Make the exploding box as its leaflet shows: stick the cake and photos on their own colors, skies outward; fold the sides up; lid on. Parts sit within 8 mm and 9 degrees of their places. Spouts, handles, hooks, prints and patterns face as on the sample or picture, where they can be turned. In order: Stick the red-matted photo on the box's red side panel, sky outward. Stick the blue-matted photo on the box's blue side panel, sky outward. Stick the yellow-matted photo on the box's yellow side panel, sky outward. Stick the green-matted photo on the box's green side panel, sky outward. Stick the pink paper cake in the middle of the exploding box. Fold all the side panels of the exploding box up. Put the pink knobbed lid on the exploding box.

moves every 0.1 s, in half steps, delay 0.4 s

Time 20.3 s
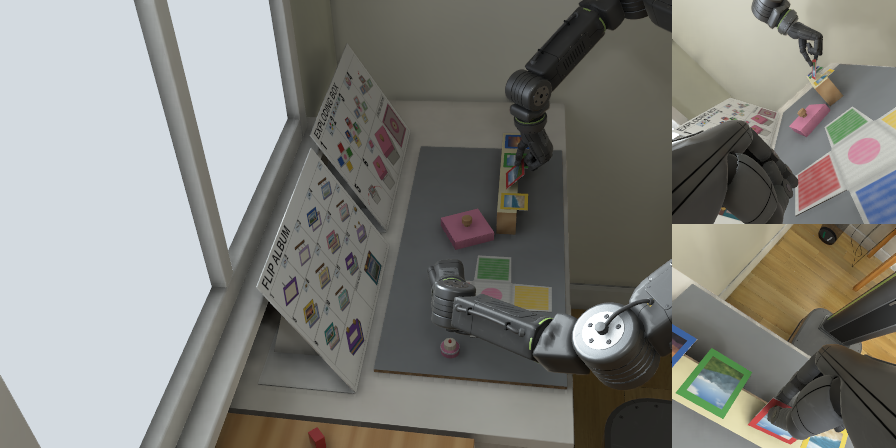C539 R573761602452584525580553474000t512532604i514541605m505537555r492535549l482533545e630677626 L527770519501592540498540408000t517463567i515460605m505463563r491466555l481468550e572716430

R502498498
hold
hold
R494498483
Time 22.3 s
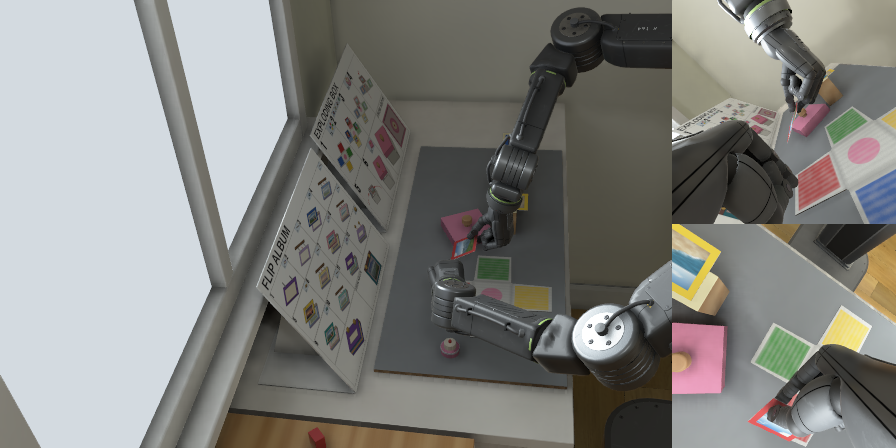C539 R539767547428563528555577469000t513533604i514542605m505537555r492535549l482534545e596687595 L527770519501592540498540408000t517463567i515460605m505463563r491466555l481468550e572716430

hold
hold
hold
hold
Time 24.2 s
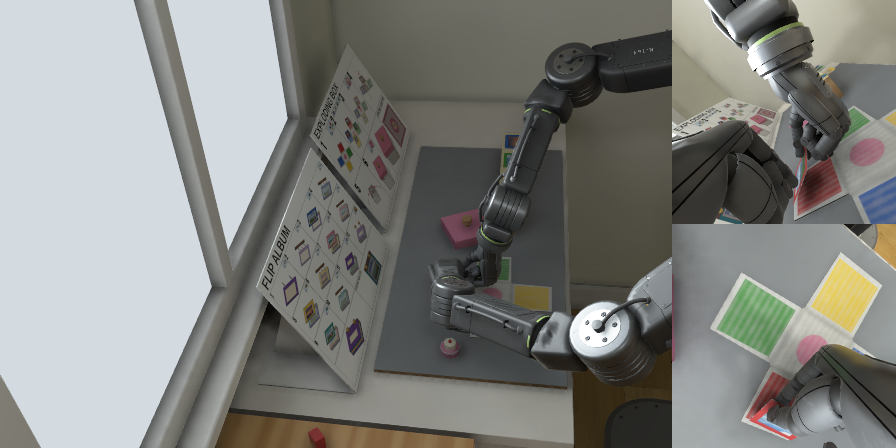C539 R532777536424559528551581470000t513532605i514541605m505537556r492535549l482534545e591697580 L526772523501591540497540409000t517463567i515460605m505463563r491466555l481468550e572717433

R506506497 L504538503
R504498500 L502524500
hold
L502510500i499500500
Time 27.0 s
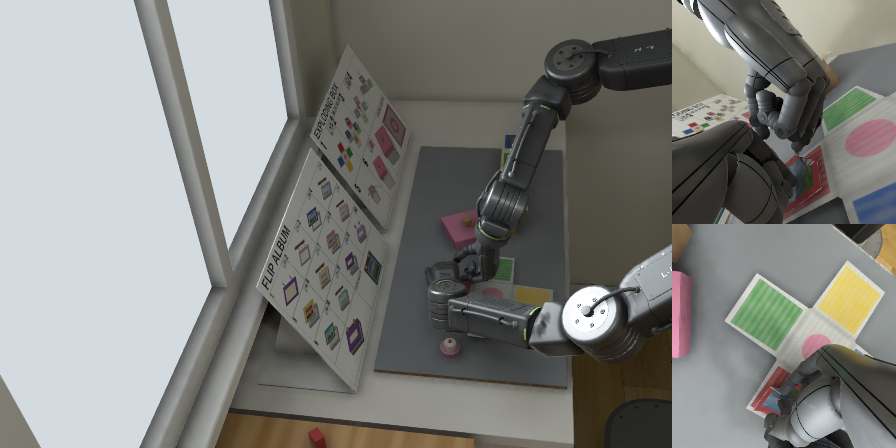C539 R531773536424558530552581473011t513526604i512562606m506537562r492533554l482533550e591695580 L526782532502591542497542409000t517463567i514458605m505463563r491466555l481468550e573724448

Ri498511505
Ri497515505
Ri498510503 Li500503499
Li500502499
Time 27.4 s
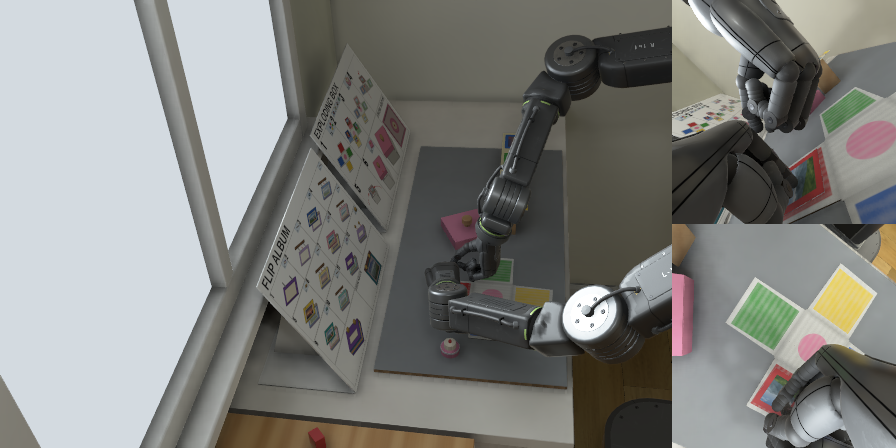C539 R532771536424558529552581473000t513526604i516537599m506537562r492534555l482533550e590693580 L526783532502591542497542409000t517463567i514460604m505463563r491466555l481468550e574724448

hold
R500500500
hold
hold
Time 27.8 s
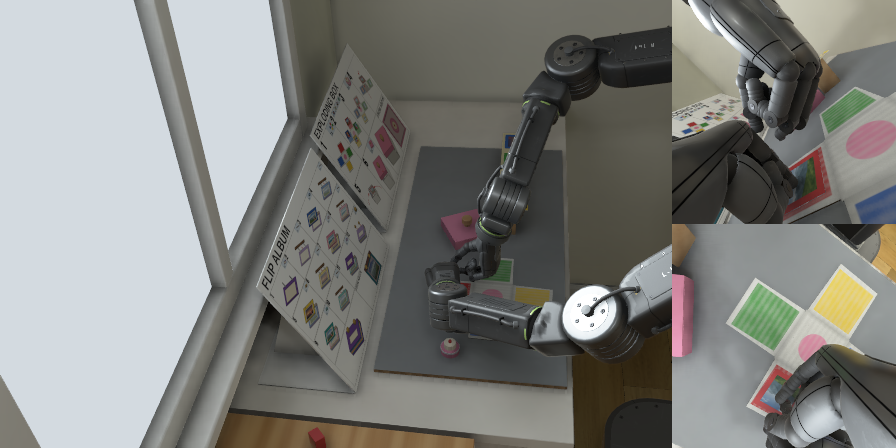C539 R532771536424558529552581473006t513526604i513552605m505537563r492534555l482533550e590693580 L526783532502591542497542409000t517463567i515461604m505463563r491466555l481468550e574724448

hold
R517488504t500497501i500503500 L504502498498504500500
R535476510t500495501i500505500 L506496497498506500500i500501500
R562466527500502500500t500496500 L506490497498506500500
R586460544502506500500 L504484500
R609456565502510500500 L504476500e489484493
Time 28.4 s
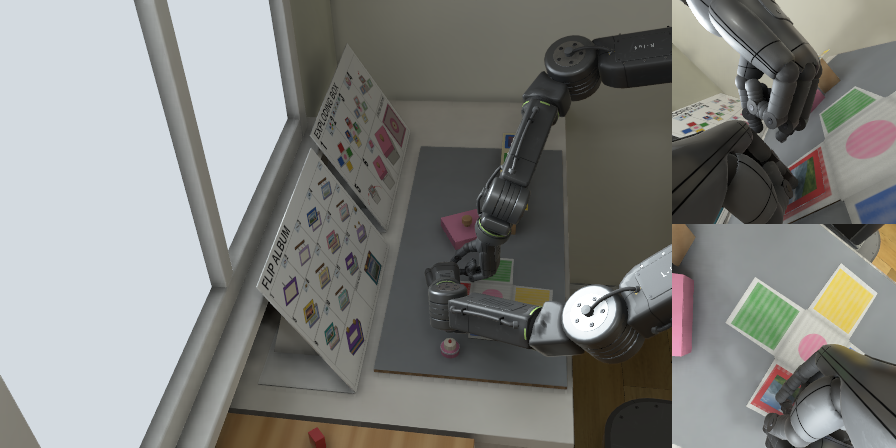C539 R532771536424558529552581473006t513526604i513552606m505537563r492534555l482533550e590693580 L526783532502591541497541409000t517463567i515461604m505463563r491466555l481468550e574724448

R623456582502512500500 L504468500i500499500
R625462600502514500500 L503466496i500498501
R619470614504514500500 L501462490i500499500
R604482628504514500500e601474604 L503458477500502500500
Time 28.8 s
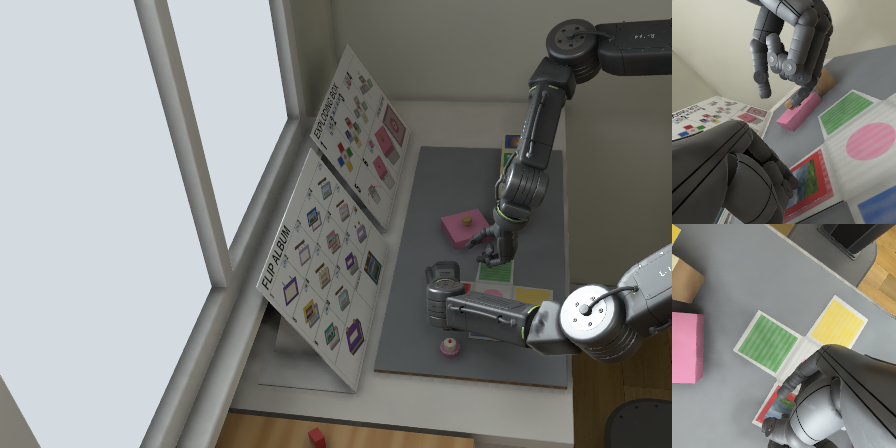C539 R543765541425558531551581473013t513521604i513557606m505537563r492534555l482533550e593689588 L526782531503591541494541409000t517463567i515462604m505463563r491466555l481468550e573723448

R590490640504514502500e615478597 L508458463500504500500i500499500
R577498650504516502500e628478591 L515468444502508500500
R571504655504516500500e641486582 L522484429502510500500
R567506655504514500500e655506568 L527494420500512500500
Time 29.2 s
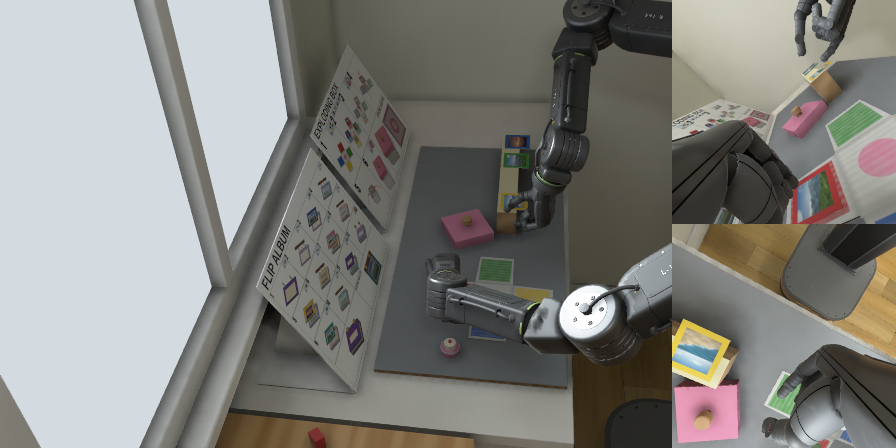C539 R563759560427557537549582470013t513521604i513557606m505537563r492534555l482533550e604683607 L527776530503591540494541409000t517463567i515462604m505463563r491466555l481468550e571720444

R565508655504514500500e662514553 L528500416500514500500
R565508655506514501500e664520536 L528500416500514500500
R561510654506514501500e646510521 L526500418500514500500
R546524631504512502500 L525502424500512498500
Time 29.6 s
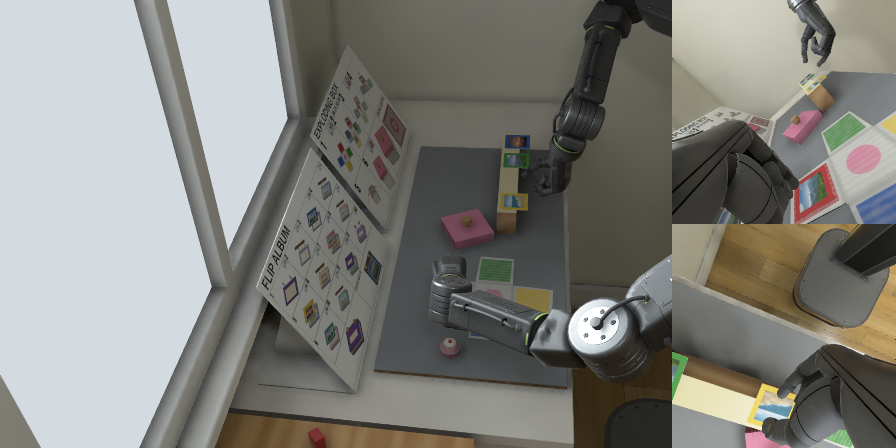C539 R576759586430556544546583467013t513521604i513557606m505537563r492534555l482533550e626679624 L529771521504591541490541409000t517463567i515462604m505463563r491466555l481468550e572717434

R527540606504508500500 L522500431500512498500
R506548568 L518500445
R497544539502502500500 L513500460500506500500
R494526515 L507500477
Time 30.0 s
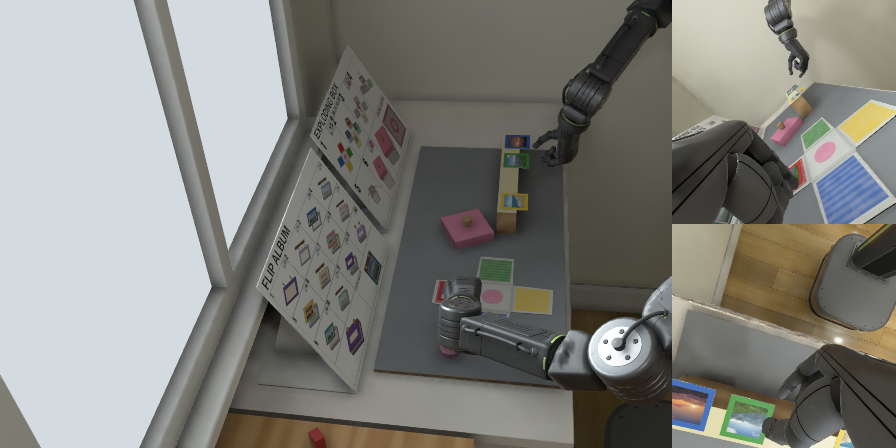C539 R586761614433555551543584465013t513521604i513557606m505537563r492534555l482533550e655681632 L534771506507591540482541410000t517463567i515462604m505463563r491466555l481468550e576716423

R498512504
hold
hold
hold
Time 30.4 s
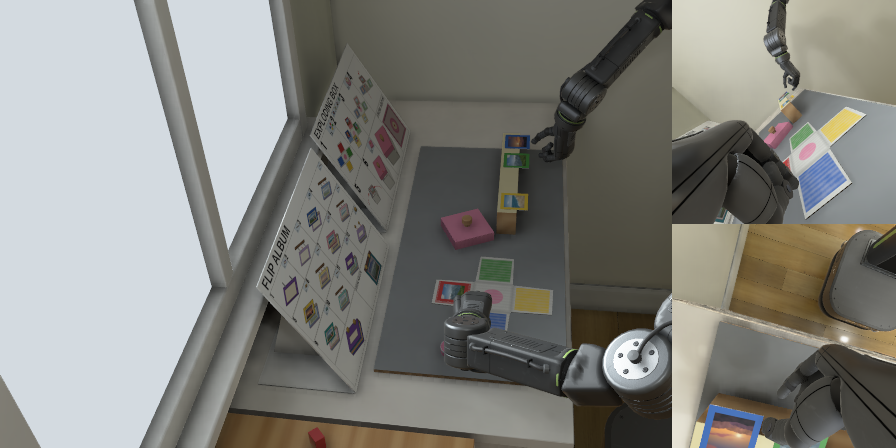C539 R587768626435554553542584465013t513521604i513557606m505537563r492534555l482533550e660683632 L537771497509591539479541411000t517463567i515462604m505463563r491466555l481468550e579715417

hold
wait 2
R502496498
hold
hold
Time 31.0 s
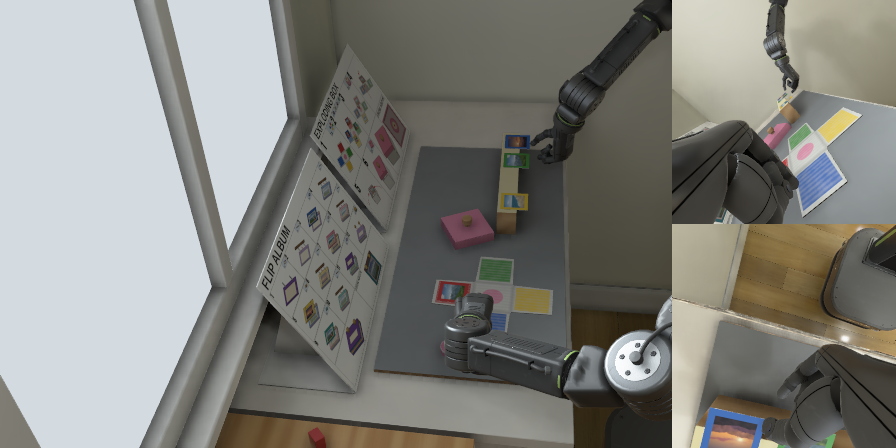C539 R587769626435554553542584465013t513521604i513557606m505537563r492534555l482533550e659683632 L537771497510591539478541411000t517463567i515462604m505463563r491466555l481468550e579715416

hold
R493502505t500502500i500497500
R485504512500502500500t500504500i500494500
R478504519t500504500
R476502521t500504500i500494500
R478500519t500503500i501494500
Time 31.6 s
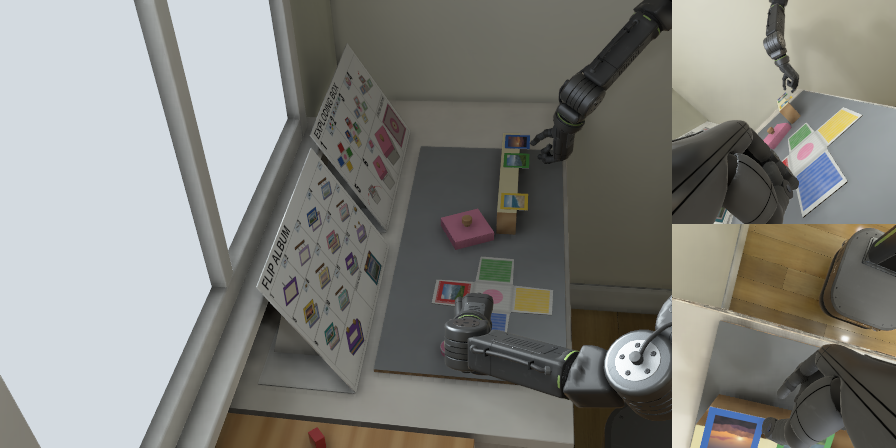C539 R587769626435554553542584465013t513521604i513557606m505537563r492534555l482533550e659683632 L537771497510591539478541411000t517463567i515462604m505463563r491466555l481468550e579715416

R482498516t500503500i501494500
R489498509t500503500i501494499
Rt500504500i501494499
R500498500t500504500
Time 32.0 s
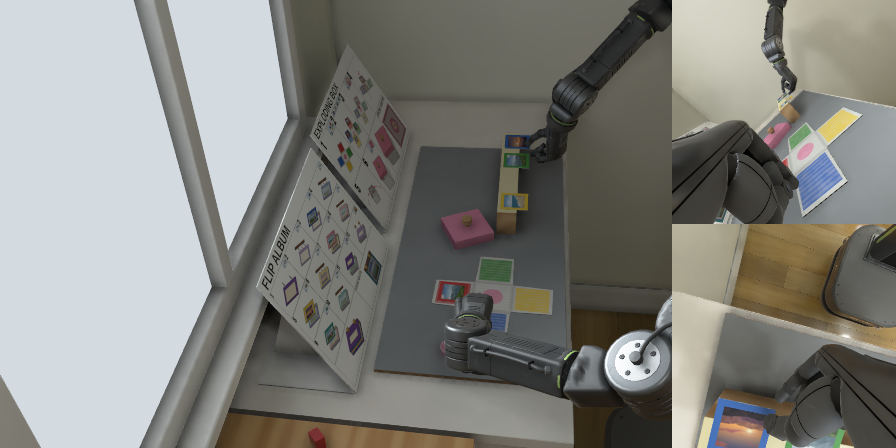C539 R584770629435554554541584465006t513525604i513551606m505537563r492534555l482533550e656683632 L537771497510591539478541411000t517463567i515462604m505463563r491466555l481468550e579715416

Rt500504500i500498500
Rt500504500i500501500
Rt500501500i500499500
Rt500504499i501494498m500500499r500500499l500500499
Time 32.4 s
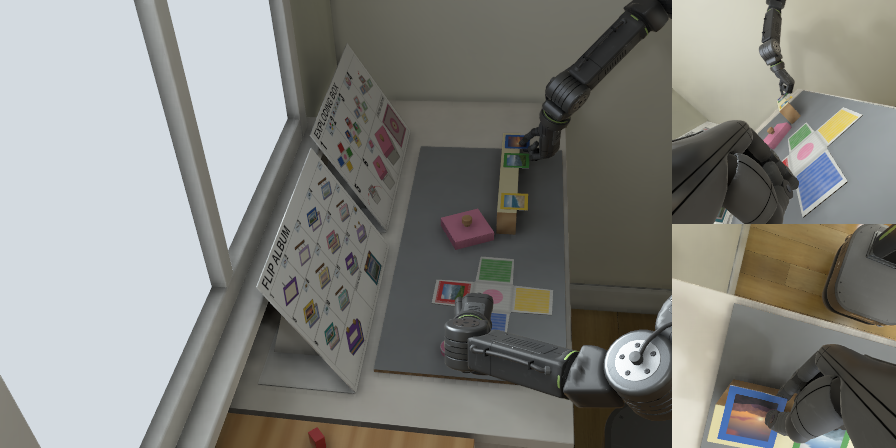C539 R581770631435554554541584465000t513529604i514544605m505537563r492534555l482533550e654683632 L537771497510591539478541411000t517463567i515462604m505463563r491466555l481468550e579715416

Rt500506497i501491497m500500497r500500497l501500498
Ri501492497
Rt500508497i501492497m500500497l501500498
Rt501508498m500500497r500500498l500500498
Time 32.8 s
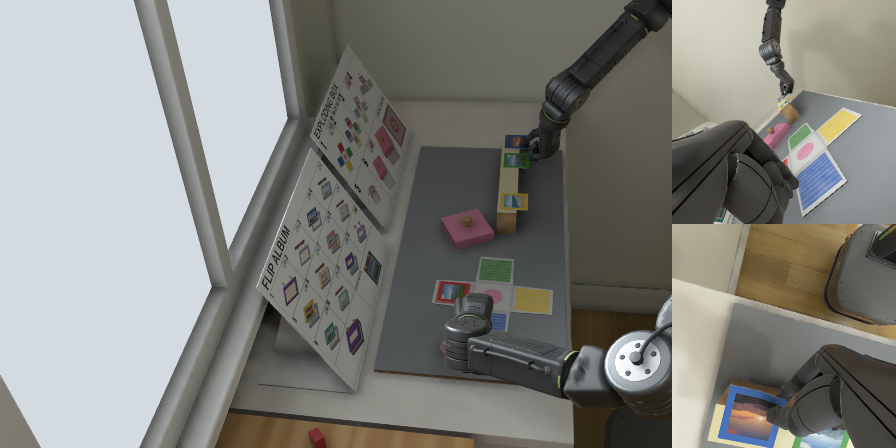C539 R581770631435554554541584465000t513532605i514544606m505537563r492534555l482533550e654683632 L537771497510591539478541411000t517463567i515462604m505463563r491466555l481468550e579715416

Ri501494498r500500498l500500498
Rm500500497r499500498l500500498
R502498500500500496500t501507498r499500498
R500494502498500486500m500500498l500501498
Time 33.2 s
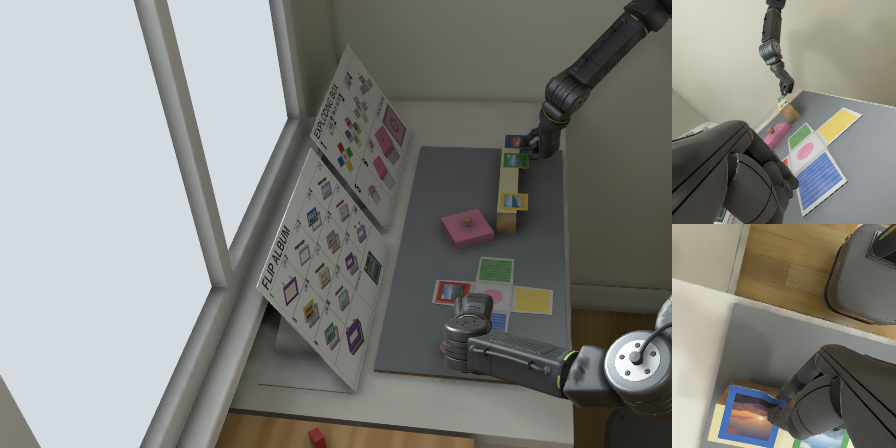C539 R581770631435554554541584465000t513532604i514542605m506537560r492534553l483533548e654683632 L537771497510591539478541411000t517463567i515462604m505463563r491466555l481468550e579715416

R498488502495500474500
R496484502492500465500
R496480502491500461500i501492497m500500499r500501499l500501499
R494480503491500461500e442484491
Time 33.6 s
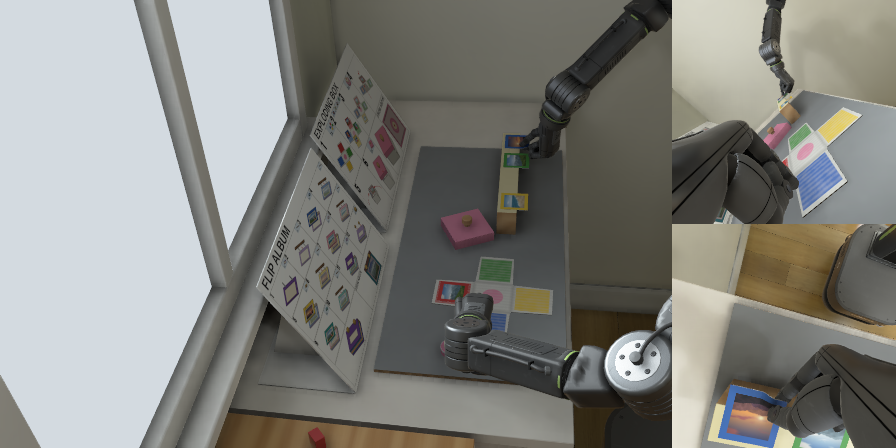C539 R581770631436555554542584465000t512532604i514542605m506537556r492534550l482533546e654683632 L537771497510591539478541411000t517463567i515462604m505463563r491466555l481468550e579715416

R494480503491500461500
R493482505491500463500
R495482505492500467500
R496482502495500474500
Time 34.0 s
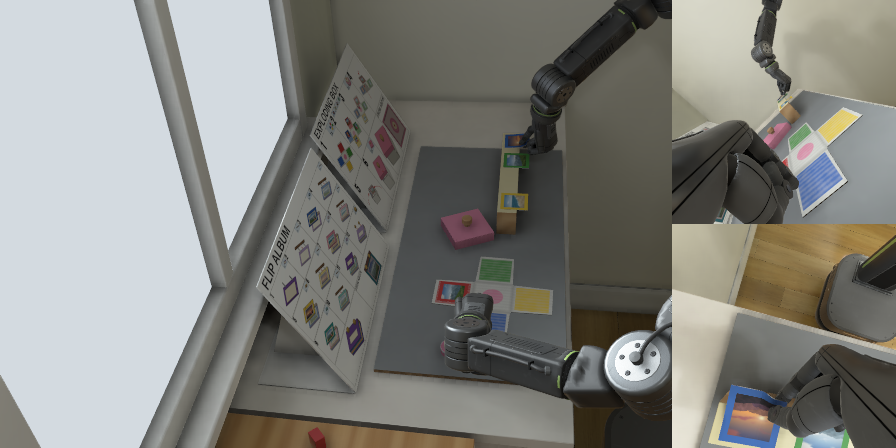C539 R581768631447567552556573462000t512533604i514542605m506537555r491534549l482534544e649682631 L537771497510591539478541411000t517463567i515462604m505463563r491466555l481468550e579715416

R496480502496500482500
R497478504499500494500
R497478504500500504500
R498478502504500516500
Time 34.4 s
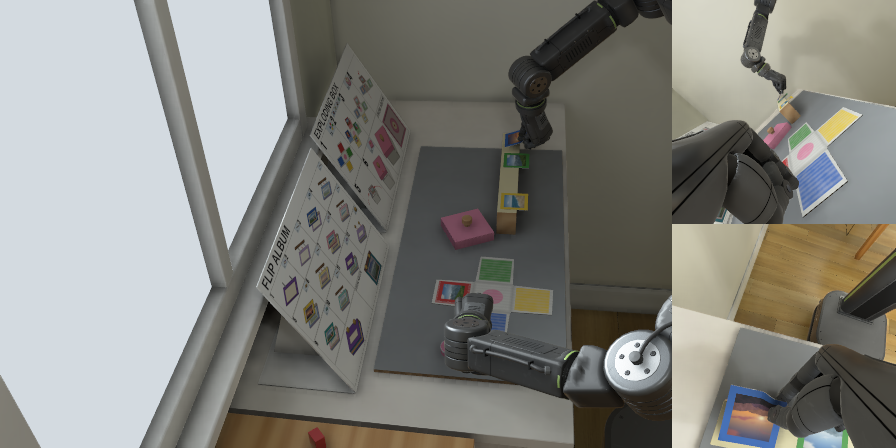C539 R580765632464580548571557459000t512533604i514542605m506537554r491535549l482534544e640680629 L537771497510591539478541411000t517463567i515462604m505463563r491466555l481468550e579715416

R500476500507500525500t502508498i501494498r500501500
R502478500508500533500
R504480500508500535500
R504486500505500526500
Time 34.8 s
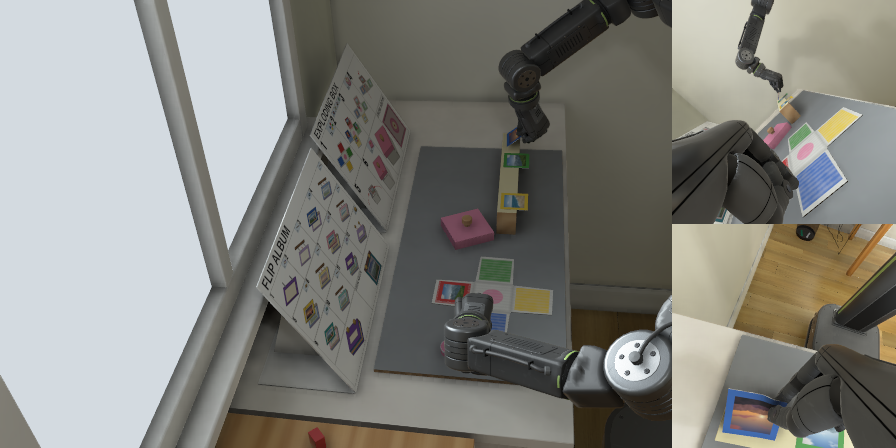C539 R579762633469583547575552458000t512533604i514541605m506537554r491535549l482534544e638679629 L537771497510591539478541411000t517463567i515462604m505463563r491466555l481468550e579715416

hold
hold
R500498498500500502500
hold
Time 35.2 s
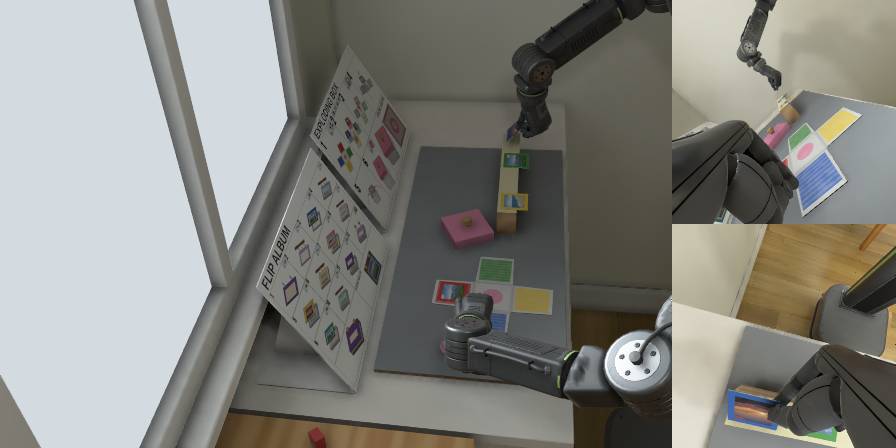C539 R579758633455574550565565461000t512533605i514542605m506537554r492535548l482534544e646678631 L537771497510591539478541411000t517463567i515462604m505463563r491466555l481468550e579715416

hold
R498500482500496500500
R493500463500490500500
R484500435502484502500t502507498e471494497
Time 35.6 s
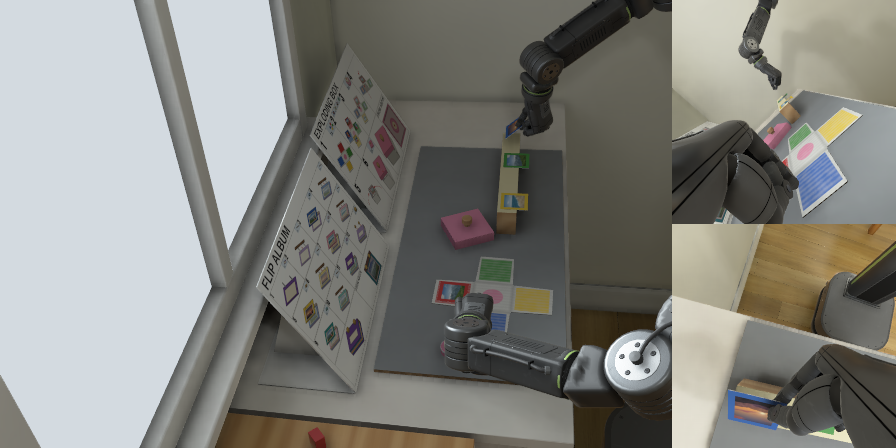C539 R579757633451571551561570461000t512533605i514542605m506537554r492535548l482534544e649678632 L537771497510591539478541411000t517463567i515462604m505463563r491466555l481468550e579715416

R479498412502478502500t502506498i501494498e459494493
R472498387502470504500l500500501e444494487
R468498367502464504500m500500501
R464498355500460504500
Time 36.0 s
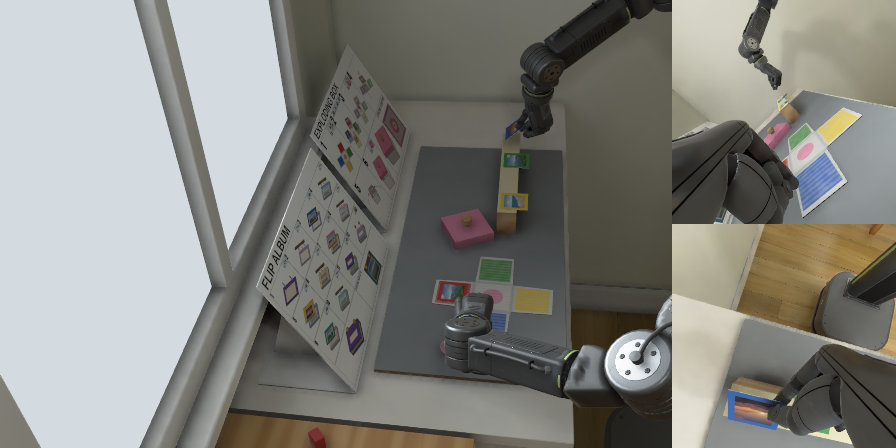C539 R578757631450571549561570463000t512533605i514542605m506537554r492535548l482534544e648678631 L537771497510591539478540411000t517463567i515462604m505463563r491466555l481468550e579715416

R463500349500460504500
R463500349500460504500
R463500349502458504500e395500446
R463498349502458504500
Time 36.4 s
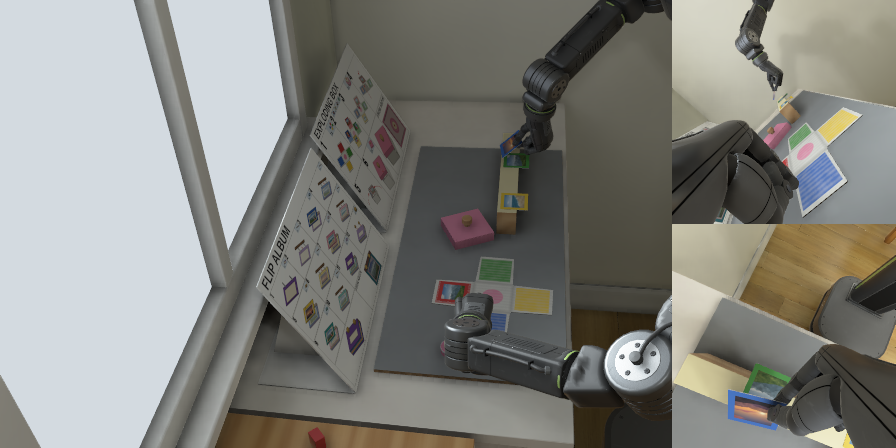C539 R573757612441569542565571474000t513533605i514542605m506537554r492535549l482534544e639677629 L537771497510591539478541411000t517463567i515462604m505463563r491466555l481468550e579715416

R464498351502458504500
R464502353500458504500
R464508357500454504500
R467516361500450504500
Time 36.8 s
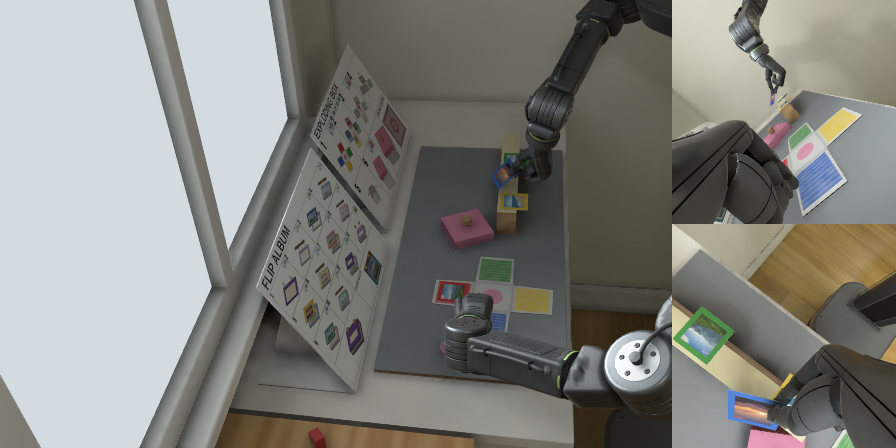C539 R566757585431567527568573492000t513533605i514542605m506537555r492535549l482534545e623678622 L537771497510591539478540411000t517463567i515462604m505463563r491466555l481468550e579715416

R466522369501446506500
R469530377499440506500
R470536383497436506500
R471544391497432506500
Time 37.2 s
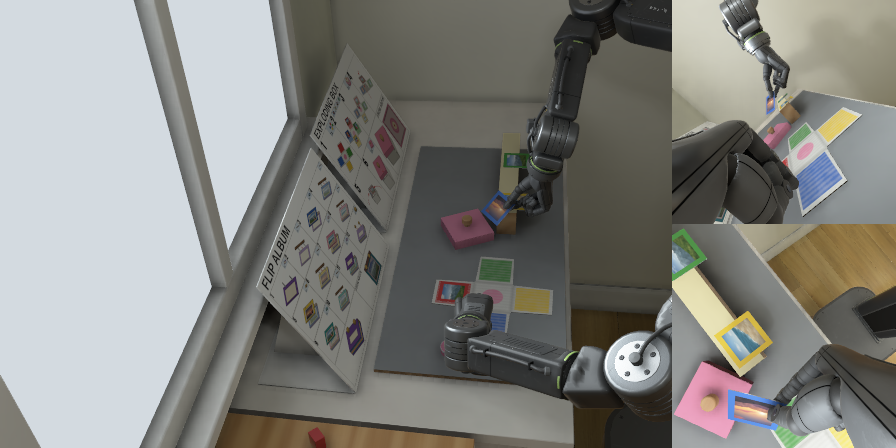C539 R560758559425565509566574510000t513533605i514542605m506537555r492535549l482534545e606679609 L537771496510591539478541411000t517463567i515462604m505463563r491466555l481468550e579715416

R469546397499432508500i501495499r500500501
R472544405499436508500e479540444
R476540416499442508500e486542451
R482532436499454506500e491536463
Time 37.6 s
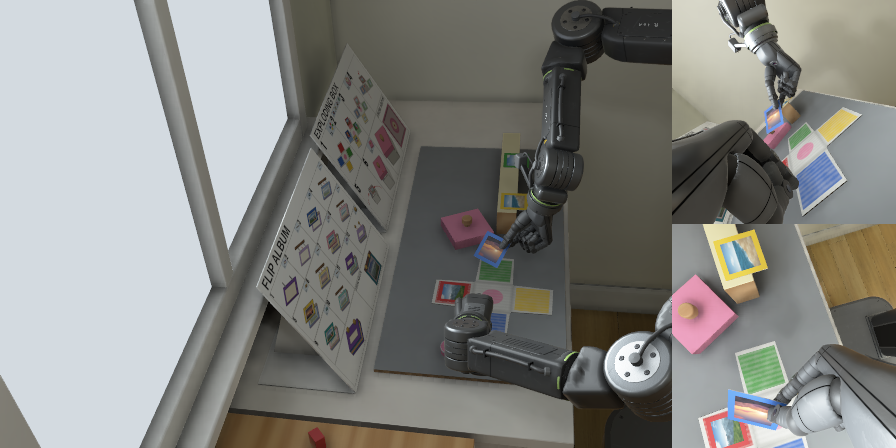C539 R554763535424563483556576532000t513533605i514542605m506537555r492535549l482534545e595684594 L537771496510591539478541411000t517463567i515462604m505463563r491466555l481468550e579715416

R487522457498468504500
R491512479498482502500
R497504492
hold
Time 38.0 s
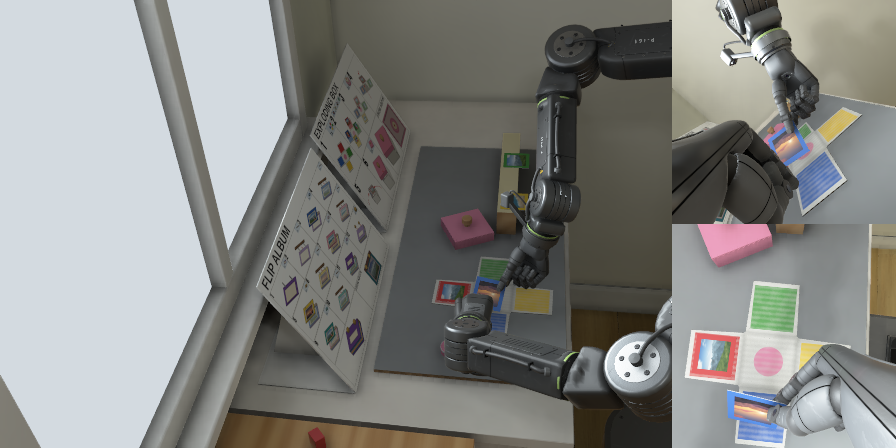C539 R549771516434560455537578550000t513532605i515541605m506537555r492535549l482534545e591690583 L537771496510591539478541411000t517463567i515462604m505463563r491466555l481468550e579715416

hold
hold
hold
R502498504
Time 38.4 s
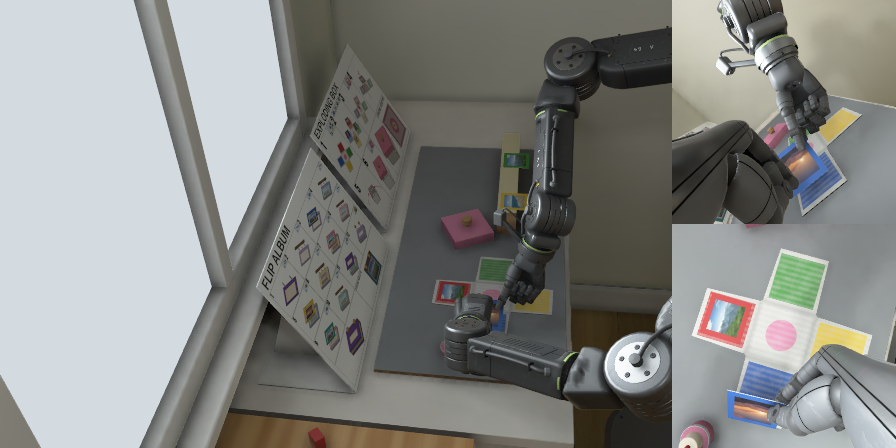C539 R547774510441559445528579554000t513532605i515541605m506537555r492535550l482534545e590693580 L537771496510591540478541411000t517463567i515462604m505463563r491466555l481468550e579715416

hold
R502500504
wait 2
R502498502
hold
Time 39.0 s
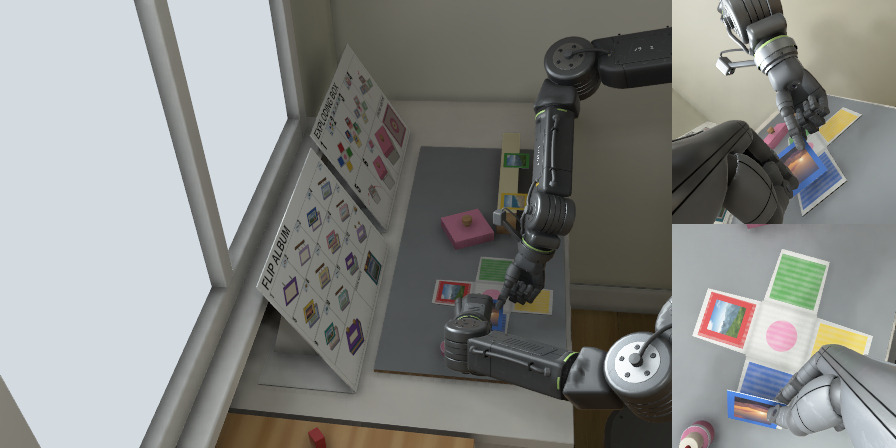C539 R547773510441559445528579554000t513532605i515541605m506537555r492535550l482534545e590693580 L537771496510591540478541411000t517463567i515462604m505463563r491466555l481468550e579715416

R504504502498502498500 L505502509
R504514502491504493500 L511508527
R506524503489506491500 L516518546e489512529
R505530507491504493500 L522526564e487518542
R507530509 L520534562500500500500e489522546
R505528511500502498500 L515542542
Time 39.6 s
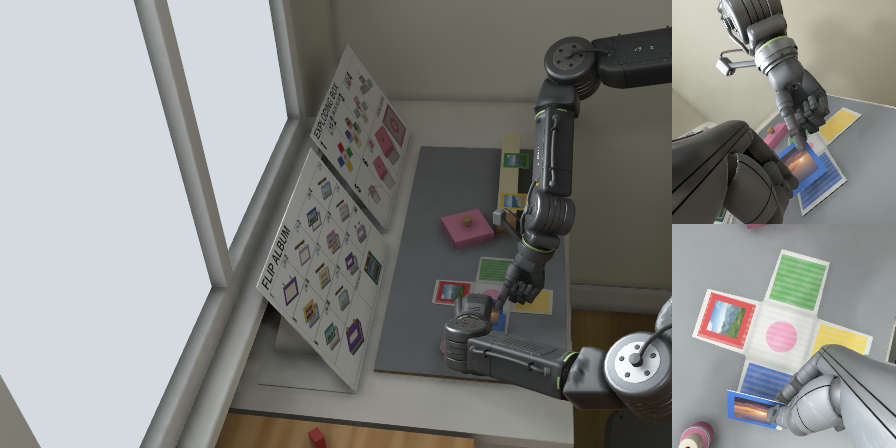C539 R547774510441559445528579554000t513532605i515541605m506537555r492535550l482534545e590693580 L537771497510591540478541411000t517463567i515462604m505463563r491466555l481468550e579715416

R505522509 L508542519
L505540505
L502528502
R502496502 L502518500
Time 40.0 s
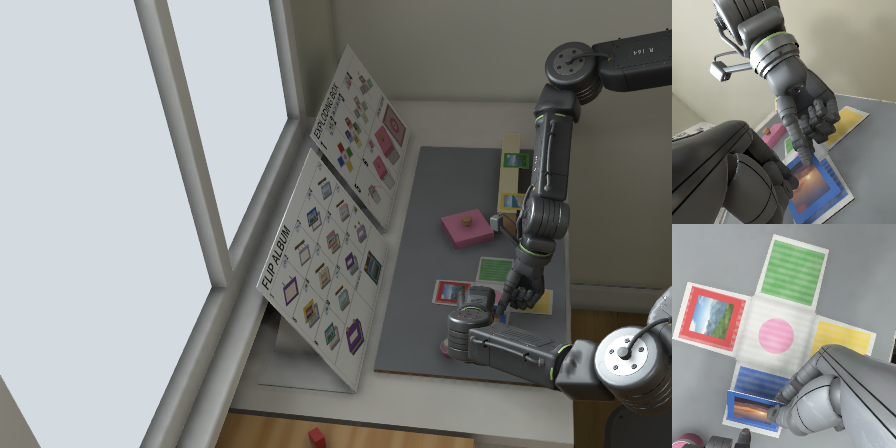C539 R548779511442558443533581549000t513532605i515541605m506537555r492535550l482534545e592697581 L540776506510591540478541411000t517463567i515462604m505463563r491466555l481468550e578718422

hold
Li499498501
hold
hold
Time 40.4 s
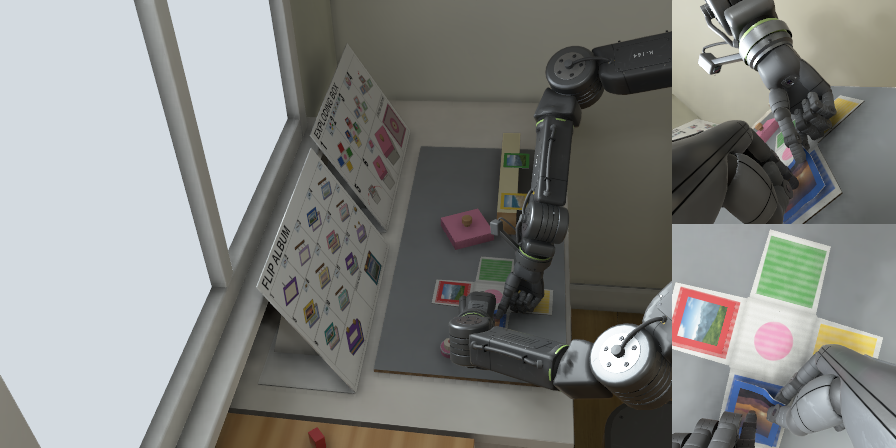C539 R548782512442559444534580549000t513533604i514543605m506537555r492535550l482534545e592699581 L541782508510591540478541412000t517463567i515462604m505463563r491466555l481468550e578721426

R500486498t500502499i500496499
R497478494t500499500i500500501 Li499498500
R497476494
R497476494t500497501i501498500
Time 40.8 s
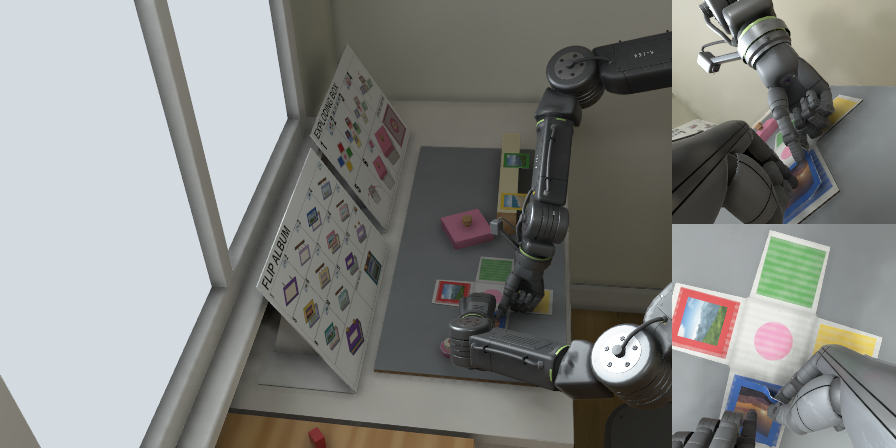C539 R548782512442559444534580549000t514535604i514544606m506537555r492535550l482534545e592698581 L541783508510591540478541412000t517463567i515461604m505463563r491466555l481468550e578722426

R499478494t500497500i500497499 Li499499500
R500478496t500496500i500495499
R500478496t499492500i499497497m500500503r500500502l500499502
R500478498t499494500i500493495m500500502
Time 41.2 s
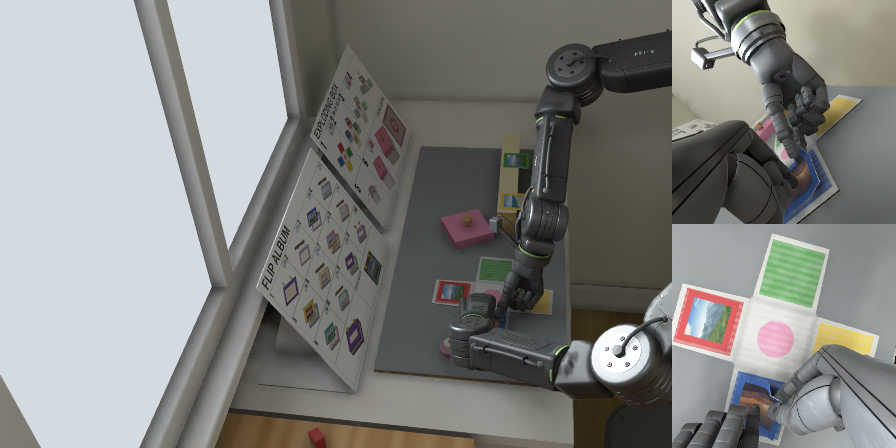C539 R548779512442559444534580549000t514535604i514551607m506537555r492535550l482534545e592697581 L541783508510591540478541412000t517463567i515461604m505463563r491466555l481468550e578722426

R502480500i500489494r500500503
R504484502i501485495m500500504l500500501 Li499498500
R504486503t499498501i501482495l501500501 Li499498500
R505486505i502480495m500500504r500500502
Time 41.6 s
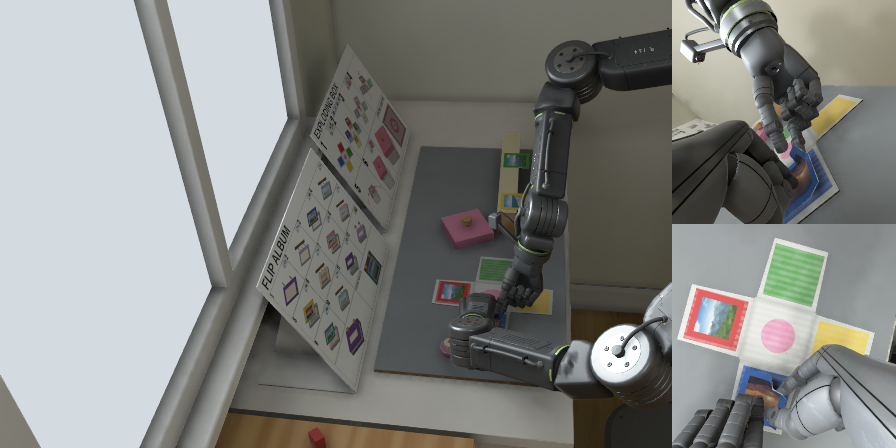C539 R547776511442559444534580549006t514530604i513562608m506537556r492535550l482534545e591695581 L541783508510591540478541412000t517463567i515461604m505463563r491466555l481468550e578722426

R505486505t500499501i503479495l500500501 Li499498500
R507486505i503477494l500500501
R504486503i504476494r500499501l500500501
R504486503i504476494l500500501
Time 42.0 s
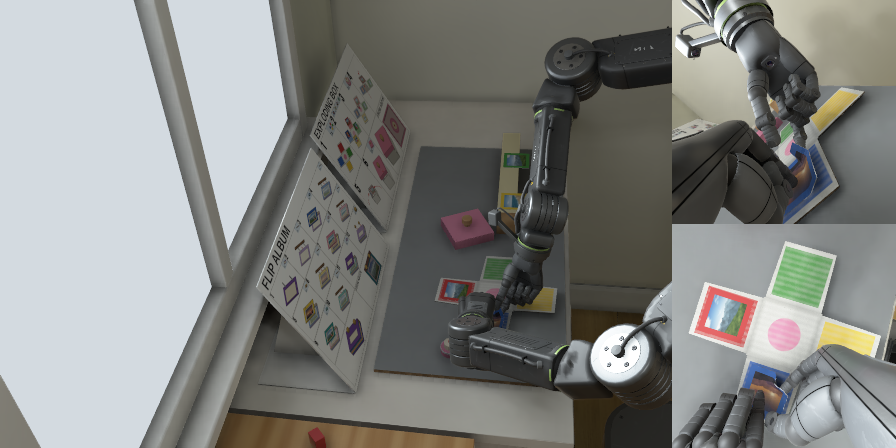C539 R547774510442559444534580549011t513527604i511564605m506537560r492535553l482534547e591694581 L540782508510591540478541412000t517463567i514460605m505463563r491466555l481468550e578721426

R502486502i504476493l500500501
R502486502i503476493r500499501
R502488502i503476492
Ri504477492
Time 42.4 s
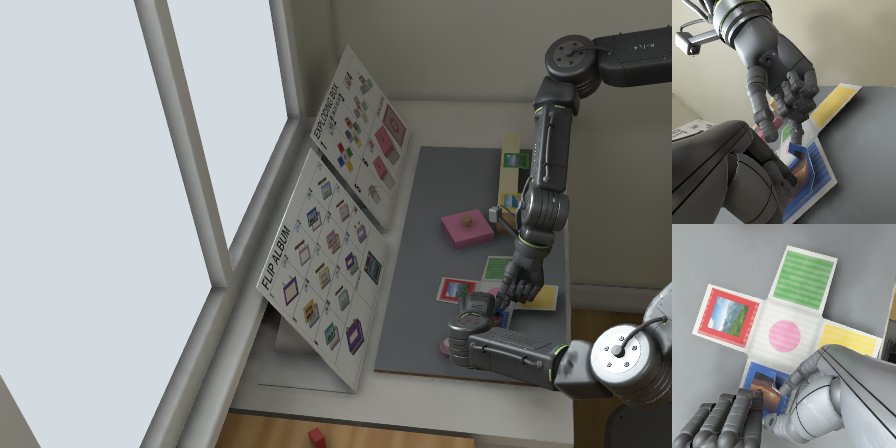C539 R547773511442559444534580549010t512526605i512560605m506537562r492535554l482533548e591693582 L540782508510591540478542412000t517463567i514458605m505463563r491466555l481468550e578721426

Ri498507503 Li500498500
Ri497516506l501499501
Ri497516506
hold
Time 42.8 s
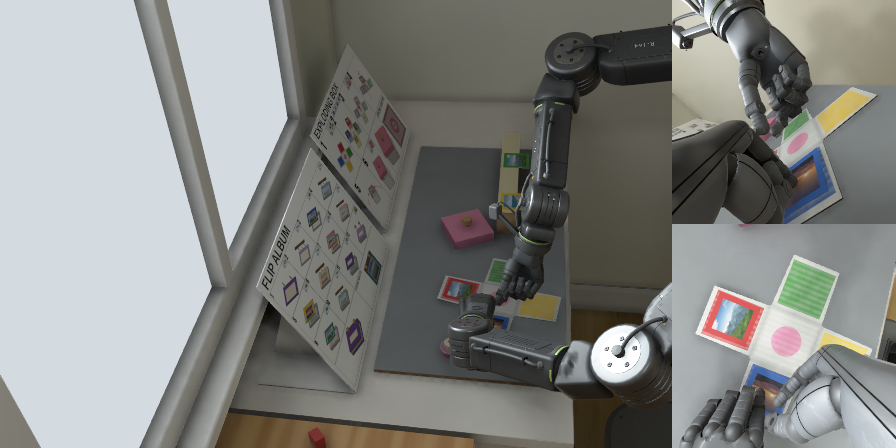C539 R547771511442559444534580549000t512526605i515539601m506537562r492534556l482533549e591692582 L540783508510591540478541412000t517463567i514460604m505463563r491466555l481468550e578722426

Li499497500
Rt501500499 Li499497500
R502500500 Li499496500
Rt500500499 Li499496501
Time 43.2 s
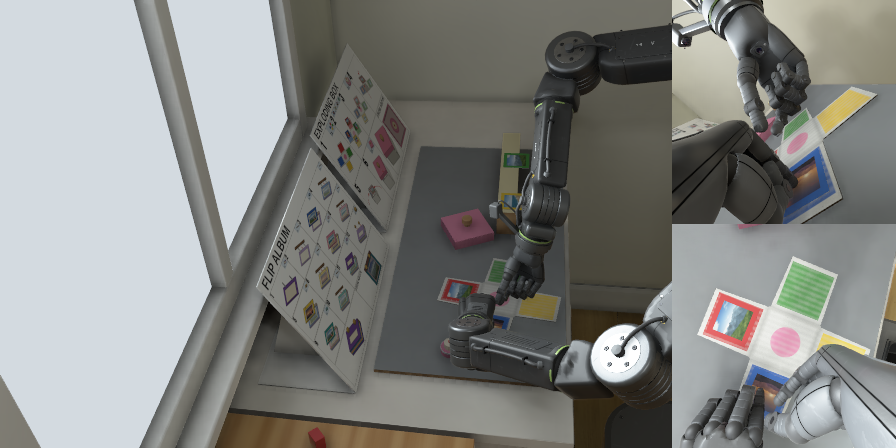C539 R547771511442559444534580549004t512526605i513549605m506537562r492534556l482533550e591692582 L540783508510591540478541411000t517463567i515460604m505463563r491466555l481468550e578722427

Rt499500500 Li499495501
Li499495501
Rt500500501 Li499494501
Li499494501
R507494507t500495500i500506500 L504502500500508500500i499494501
R516484516 L505498495500522500500i499493501
R527474537498508500500 L505492495500526500500i499494501
R536468562496520500500 L506486497
R545466589496536500500 L504478500i499496500
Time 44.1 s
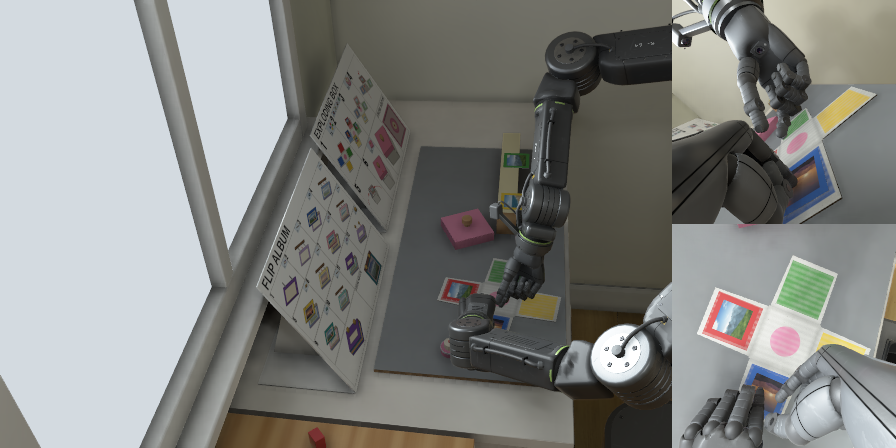C539 R548771511442559444534580549006t512526605i513552606m506537562r492534556l482533550e591692582 L540783508510591540478541411000t517463567i514459605m505463563r491466555l481468550e578722426

R552466613494550501500 L504472500i500501500
R556466628494560503500 L502466498i500503499
R557468636494566503500 L499460494
R561472638492570501500 L503456490492496501500e494466468
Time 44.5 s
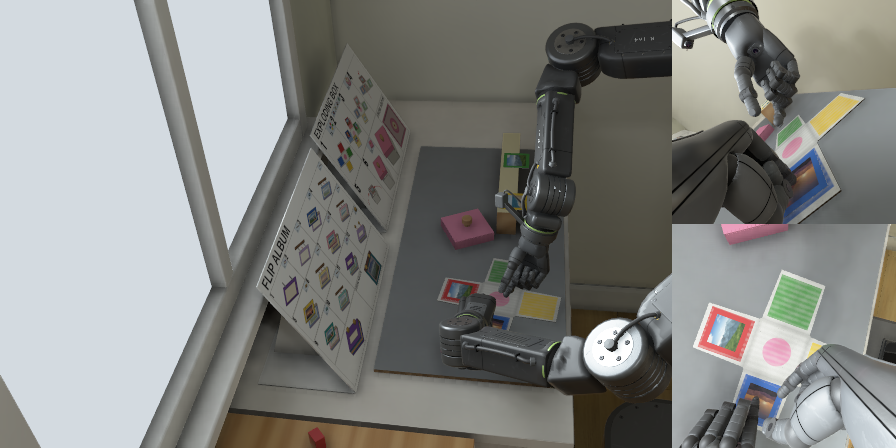C539 R551767516439558446536581547013t512521604i513558606m506537562r492534556l482533550e593689589 L541782507515591539468541415000t517463567i514456606m505463563r491466555l481468550e577721429

R569478637492570501500 L516454484480486502500i500501500
R580488629492570501500 L532460482468476506500
R591500618494570501500 L544470484459468507500
R585520600496562500500 L555480489455462510500
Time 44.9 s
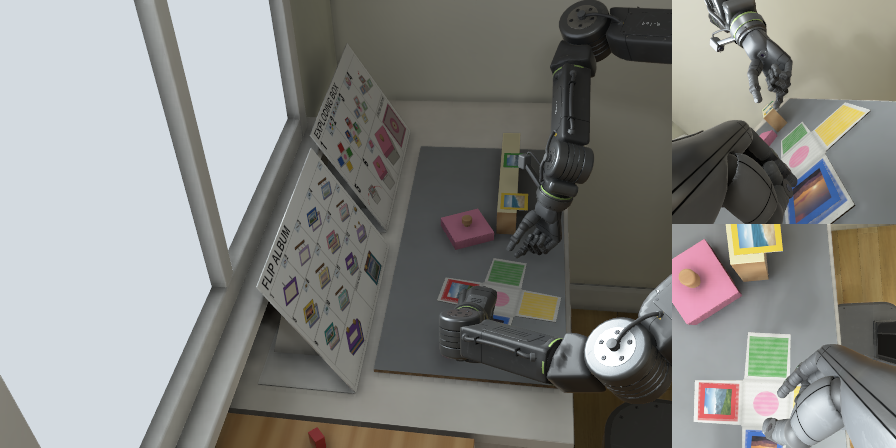C539 R559761538424556467548583530013t512521604i513558606m506537562r492534556l482533550e604687606 L541777507515591538468541415000t517463567i514459605m505463563r491466555l481468550e576719427

R562542579496548500500 L559488491455456510500
R531554555498532500500 L566494494469452508500
R508550529500518500500 L572498499493448509500
R497536512 L577502505519448508500
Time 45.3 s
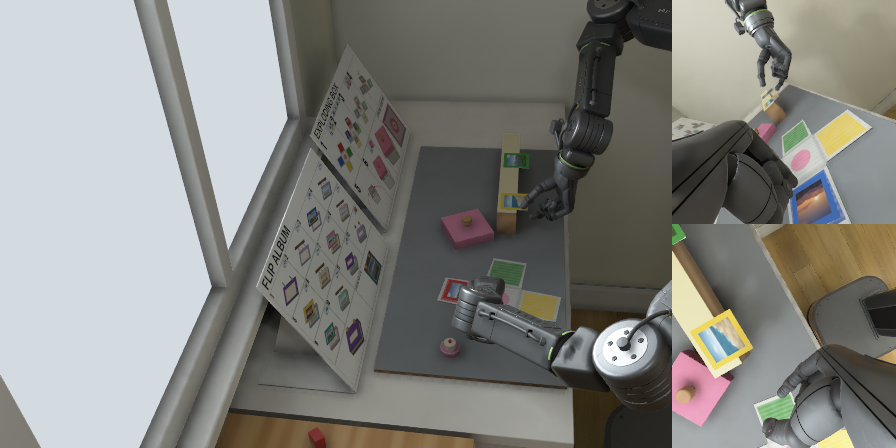C539 R571759562416555498555584504013t512521604i513558606m506537562r492534556l482533550e623687621 L545771504508597524477525406000t517463567i514460605m505463563r491466555l481468550e576709417

R496518502 L578504511537452510500
L572506511545458509500
L564506510545464509500
L549508508537470508500
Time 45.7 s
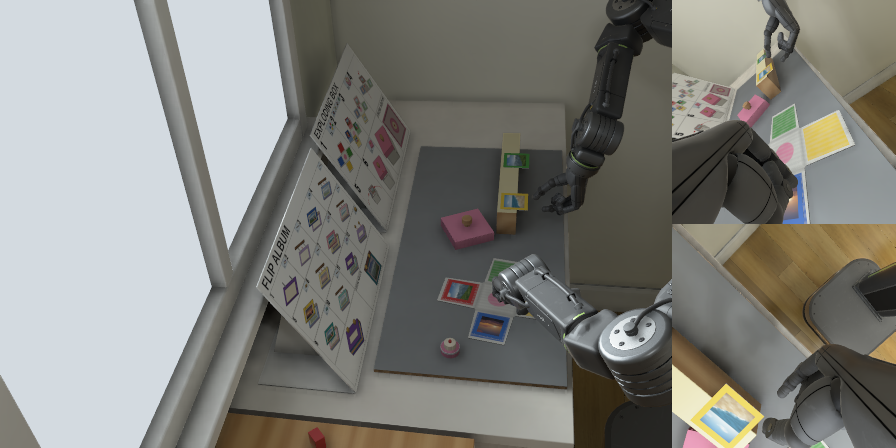C539 R579767574418555516554584489013t512521604i513558606m506537562r492534556l482533550e632691625 L555770502499600504504504400000t517463567i514460605m505463563r491466555l481468550e575700411

L535508504527478507500
L520506502517486506500
L510504499510492503500
L504502500504496502500
